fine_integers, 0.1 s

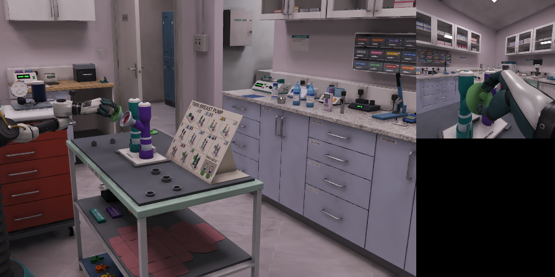R 473 -512 232, 73 -43 -54, 0 -78 62, 40, tips 15 20 124, 25 75 125, 6 74 125, -10 41 59, -22 40 53. Base. Camera -967 -1839 613, 84 48 -26, 49 -87 0
47308,-51180,23187,22971,3495,9882,3952,1493,1973,12380,2476,7476,12489,561,7375,12469,-963,4093,5933,-2202,4030,5327,0,0,0

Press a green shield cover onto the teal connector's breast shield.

47145,-51042,23361,22960,3492,9883,3956,1495,1884,12392,2376,7376,12589,644,7326,12474,-963,4014,6353,-2202,4030,5728,11,-7,1
